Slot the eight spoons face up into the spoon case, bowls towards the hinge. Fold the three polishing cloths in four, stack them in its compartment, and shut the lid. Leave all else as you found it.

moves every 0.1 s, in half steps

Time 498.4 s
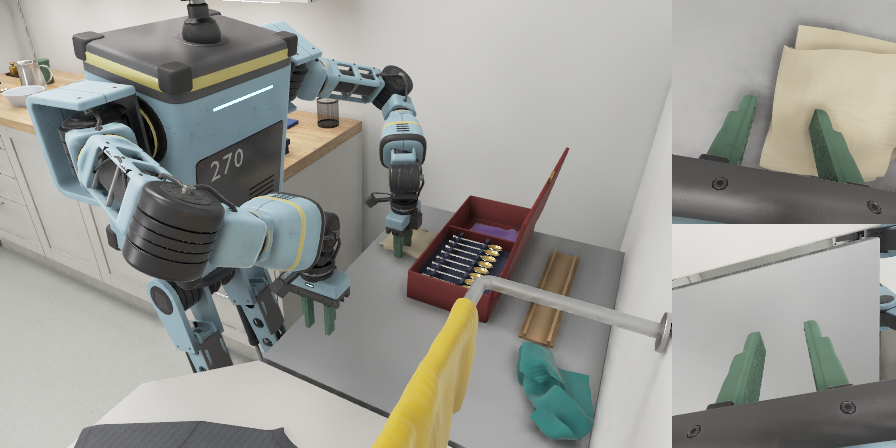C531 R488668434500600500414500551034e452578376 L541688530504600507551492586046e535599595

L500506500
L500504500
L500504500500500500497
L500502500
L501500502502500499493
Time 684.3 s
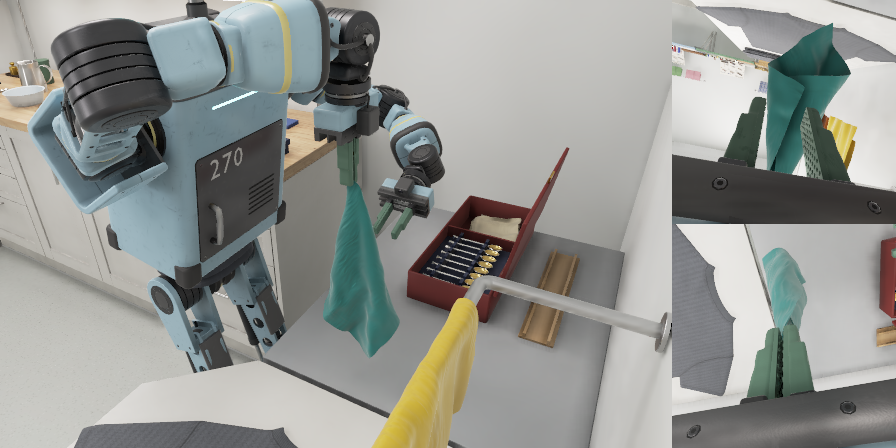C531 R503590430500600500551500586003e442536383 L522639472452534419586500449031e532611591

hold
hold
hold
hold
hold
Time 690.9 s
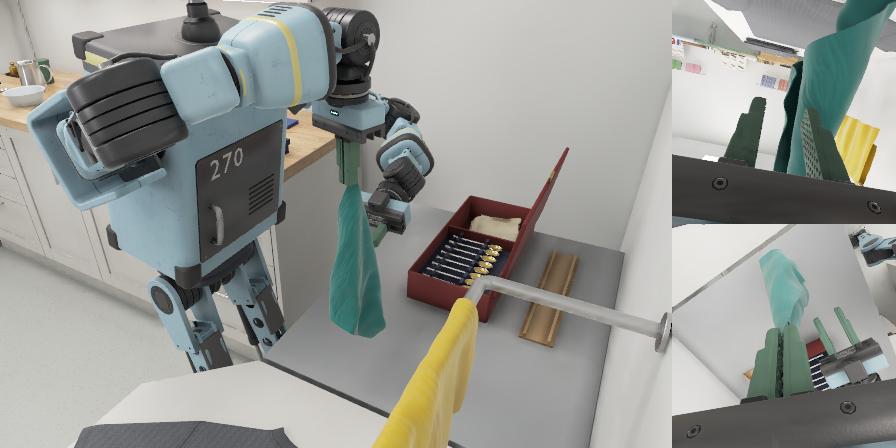C531 R503590430500600500434500575003e445544380 L508637453451531418586500449031e537615575

hold
hold
hold
hold
hold
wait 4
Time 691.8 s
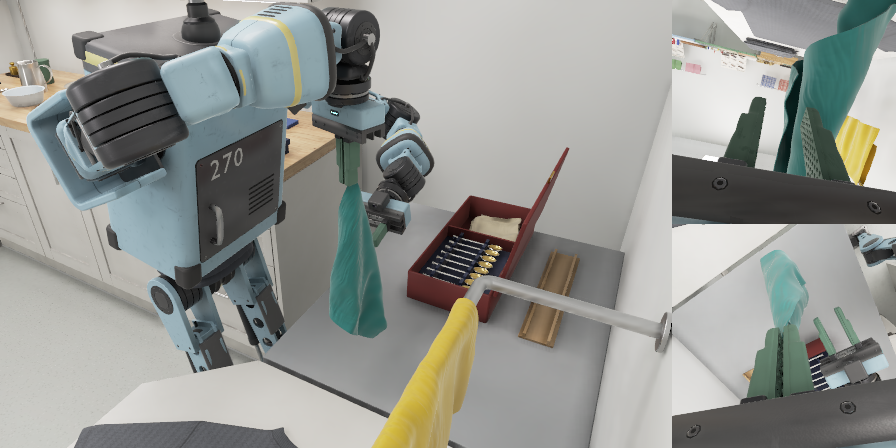C531 R503590430500600500434500575003e445544380 L508637453451531418586500449031e537615575

hold
hold
hold
hold
hold
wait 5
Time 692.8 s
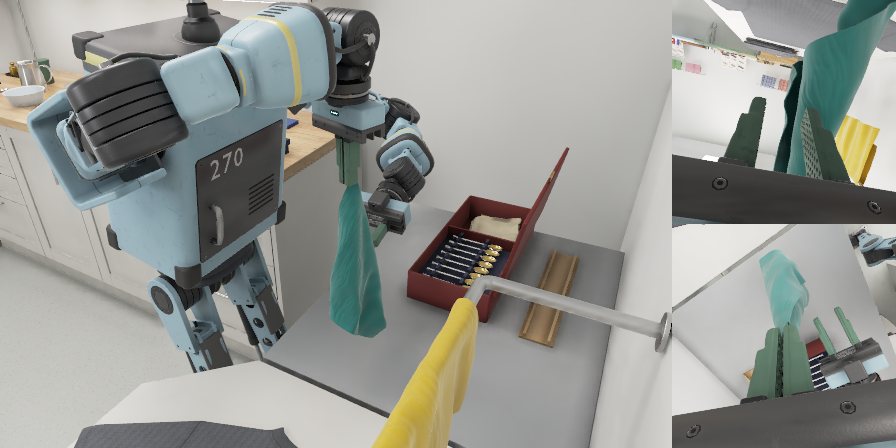C531 R503590430500600500434500575003e445544380 L508637453451531418586500449031e537615575

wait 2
L497500499500498500500
L496502497500496500500
L494504496502492499500
L492504493502490499500
L491506491502488499500
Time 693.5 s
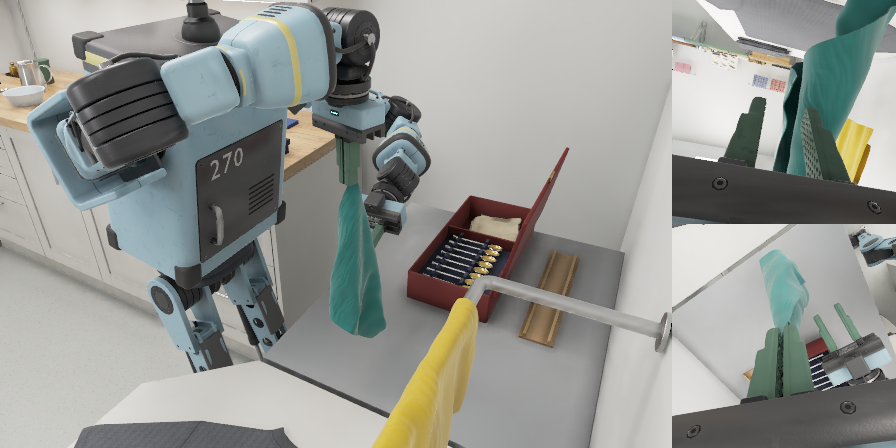C531 R503590430500600500434500575003e445544380 L506637452456531416588500453031e538614574

L487506491500486500500
L485506492500486500500
L485504492500486500500
L484504490500488500500e483534497
L486504489500486500500e470554499
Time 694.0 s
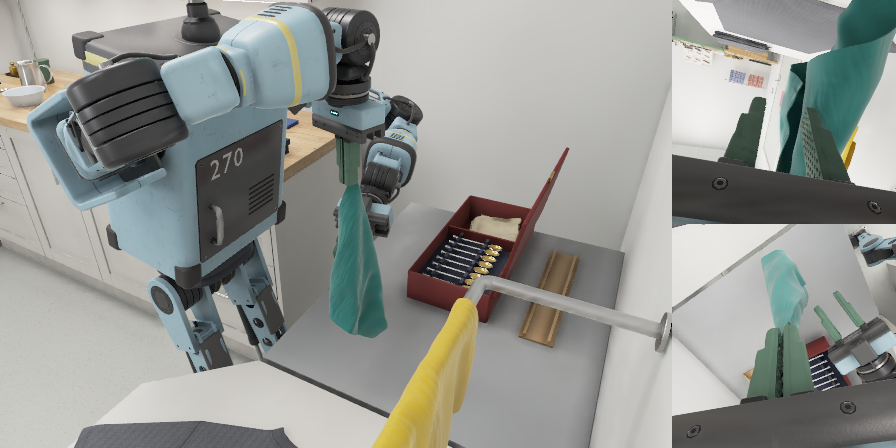C531 R503590430500600500434500575003e445544380 L502639450466531411594500465031e538615573

L491504487500486500500
L493506486498490501500
L493504486498494501500
L496506487500496500500
L497506486
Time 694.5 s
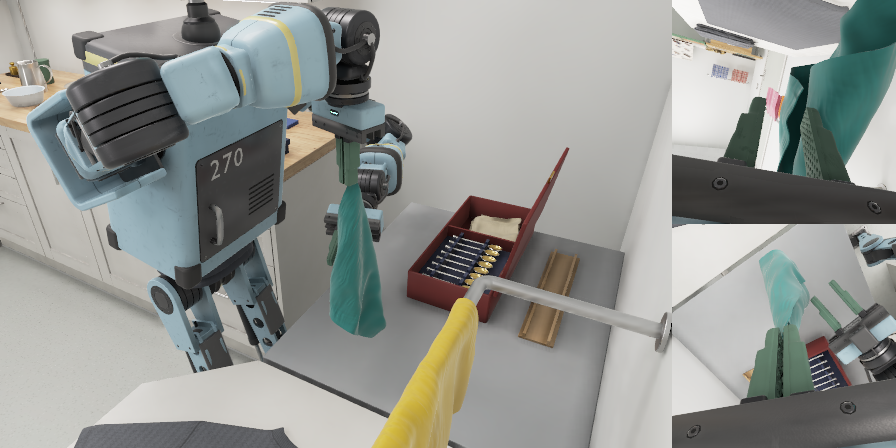C531 R503590430500600500434500575003e445544380 L500640446473530409596500472031e532626571

L495506485
L495506485
L496506484
L496504487
L496504488
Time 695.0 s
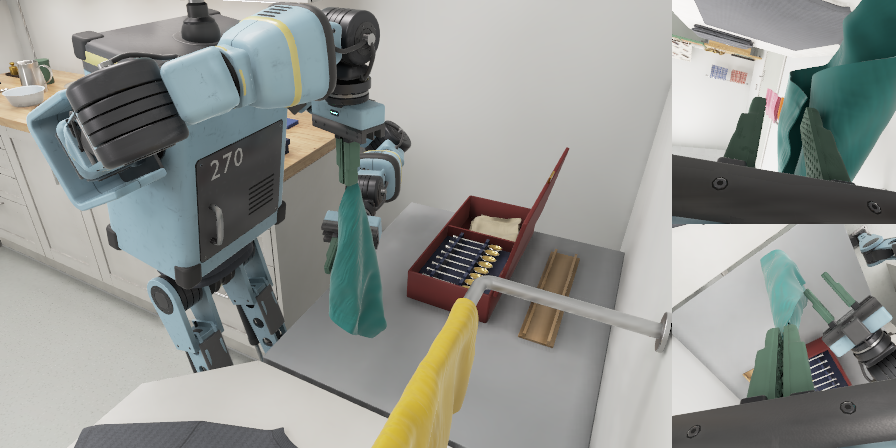C531 R503590430500600500434500575003e445544380 L499641442474531408596500473031e531628567

L498502492
L499502494
hold
hold
hold
L502500499
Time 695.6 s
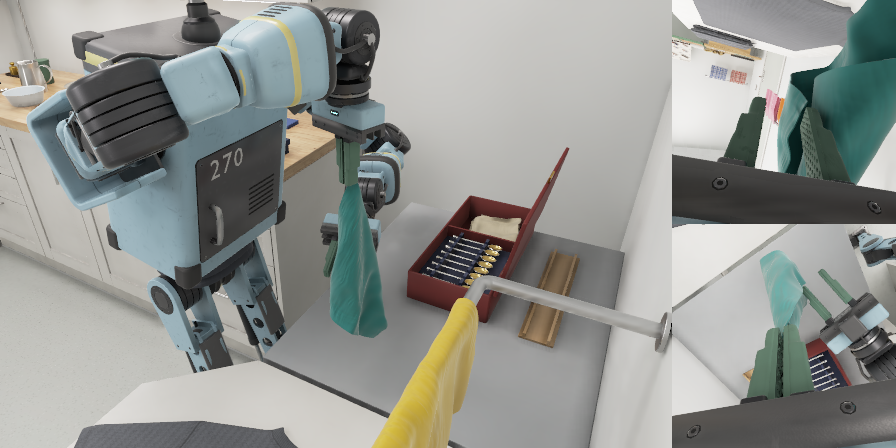C531 R503590430500600500434500575003e445544380 L498642440474531408596500473031e531629565

L504500498
L504500498
L504500498
L504502496
L501504493
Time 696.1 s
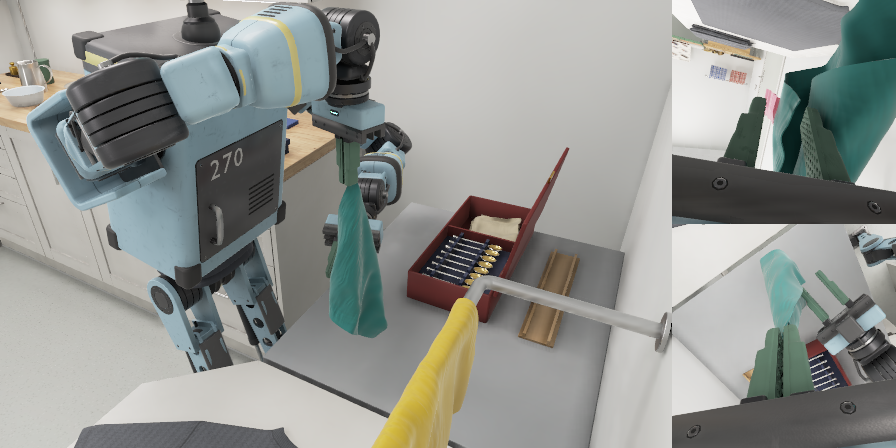C531 R503590430500600500434500575003e445544380 L500642439474531408596500473031e531629565

L497504490
L496504488
L496502488
L497502490
L499502494
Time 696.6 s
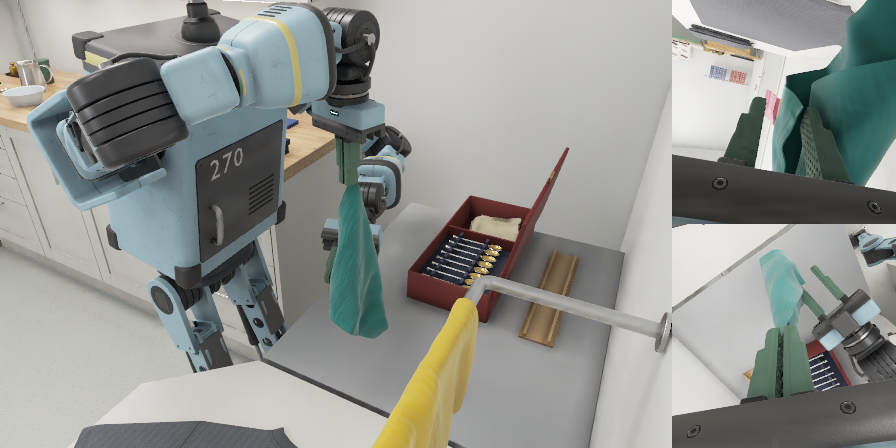C531 R503590430500600500434500575003e445544380 L499643436474531408596500473031e531630562

hold
hold
hold
hold
hold
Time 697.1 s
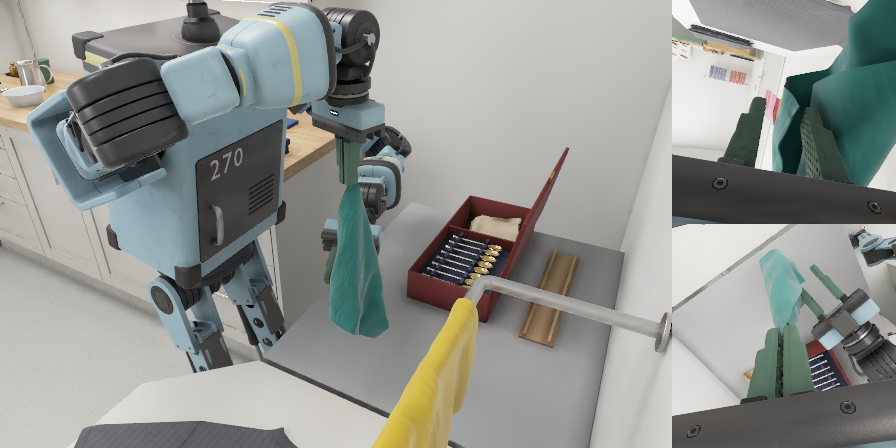C531 R503590430500600500434500575003e445544380 L499643436474531408596500473031e531630561

hold
L498502496
L497502495
L496504493
L496504488
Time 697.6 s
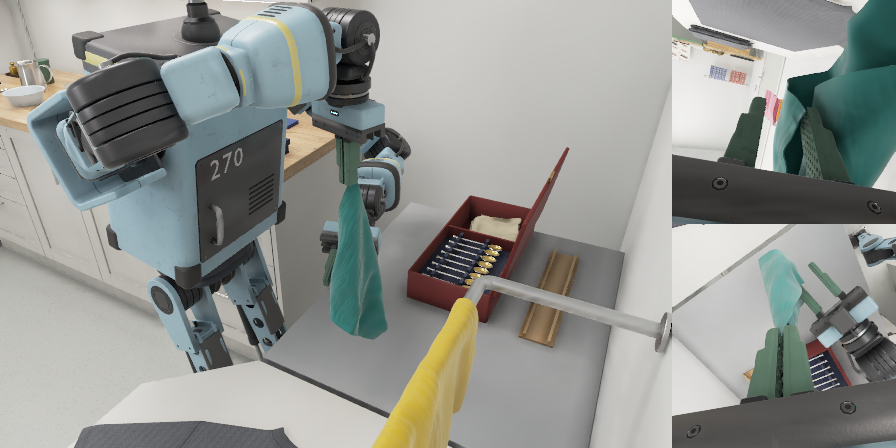C531 R503590430500600500434500575003e445544380 L498644435474531408596500473031e530631560

L496504488
L495504489
L496502491
L497502495
hold
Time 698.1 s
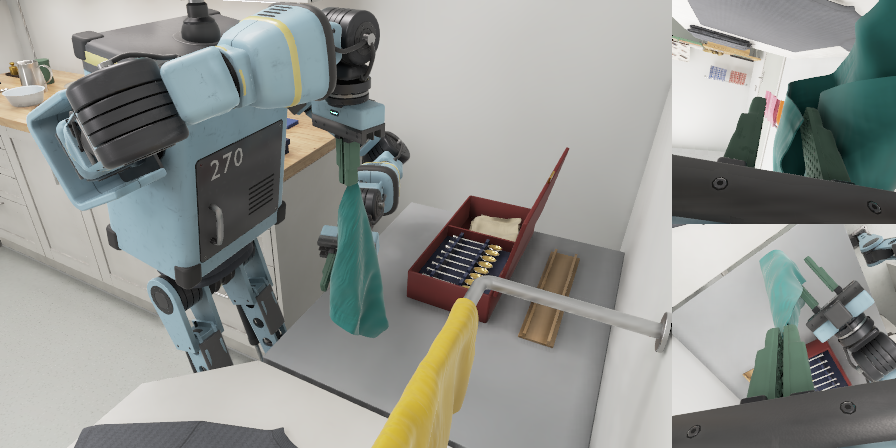C531 R503590430500600500434500575003e445544380 L497644433474531408596500473031e529632557

L499500498
hold
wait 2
L503500501500500500493
L503500501500500500481
L503500501
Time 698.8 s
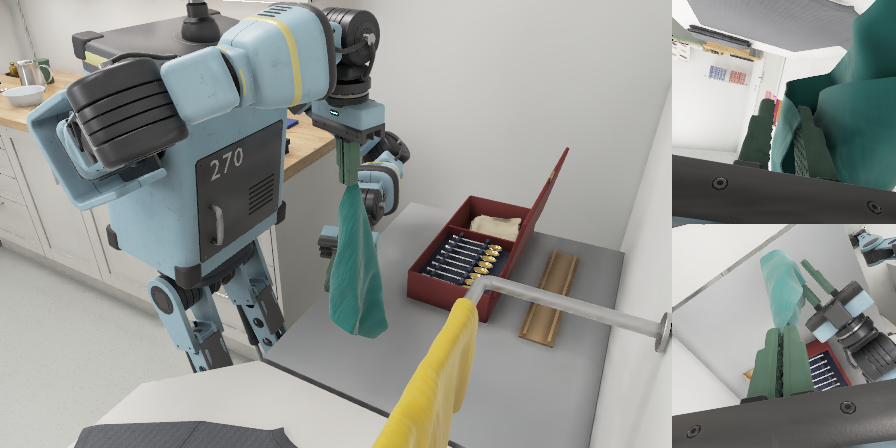C531 R503590430500600500434500575003e445544380 L497644432474531408596500473012e530632557

L504500500500500500496
L505500502
hold
hold
L500500500500500500495
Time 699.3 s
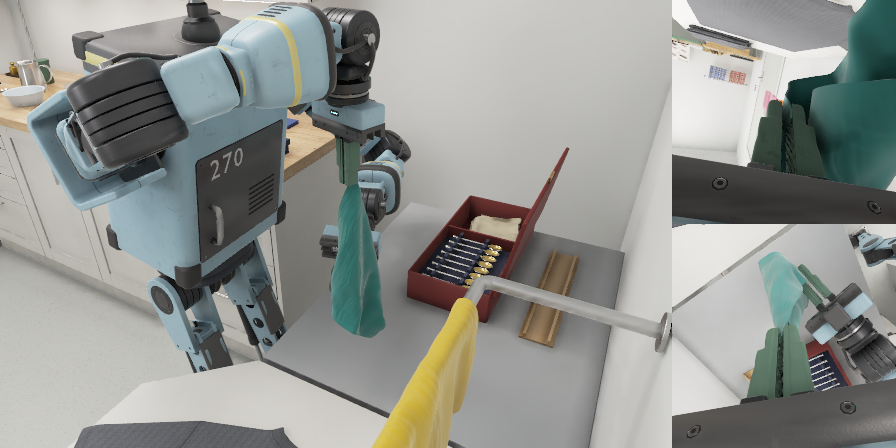C531 R503590430500600500434500575003e445544380 L498644433474531408596500473006e530631558

hold
hold
hold
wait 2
R500500500500504500500
R500500500500508500500e496494500 L501498502502502499500
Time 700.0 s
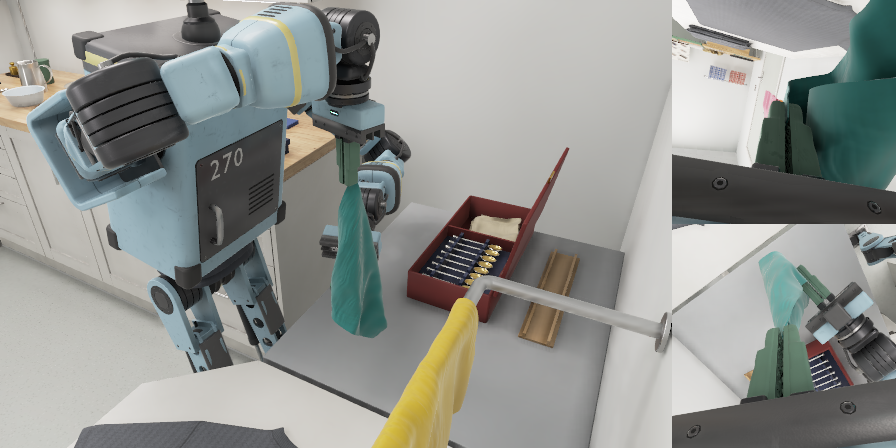C531 R503590430500600500435500576003e445544380 L498644433474531408596500473002e530631558

R498500501502512499500e494492501 L502498504
R498500501502516499500 L504498507502502499500
R498502501500522500500 L504496507502504499500
R496502502500528500500 L503496510502506499500
R496500502500530500500 L504496512502506499500
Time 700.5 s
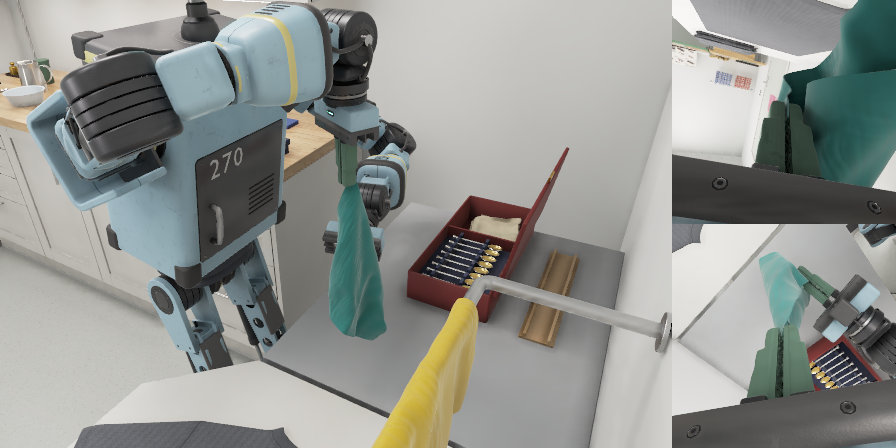C531 R502590430500600500453500588003e444543380 L499643435471533410595500469002e533627559

R496500500500530500500 L504494512504504498500
R496502500500532500500 L503494510504504498500
R497502499500532500500 L504496509504506498500
R498500501500532500500e496486504 L505496511504506498500
R498500501500532500500 L505496511504504500500
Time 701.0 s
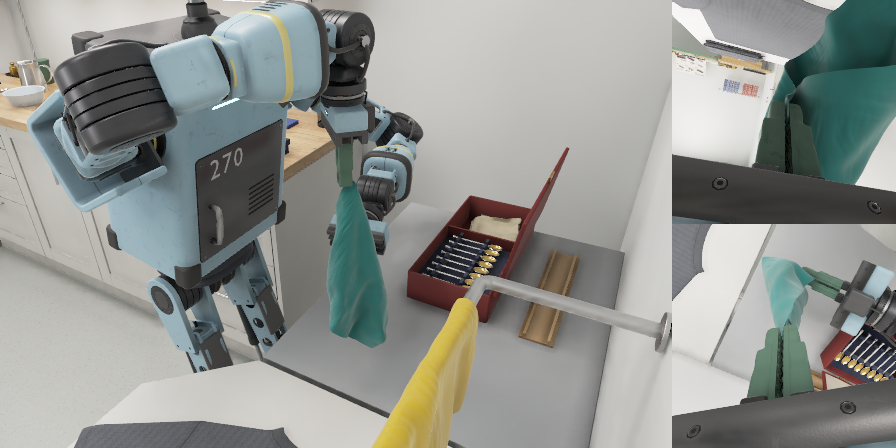C531 R501591430500600500482500598003e443541380 L500642438467536413594500465002e538620560

R496500502500532500500 L504496512503504501500
R496500500502532499500 L503494510502506499500
R496500500502532499500 L503494510504506498500
R496502500500532500500 L503494510504506498500
R496502500501532502500 L504494512502506499500
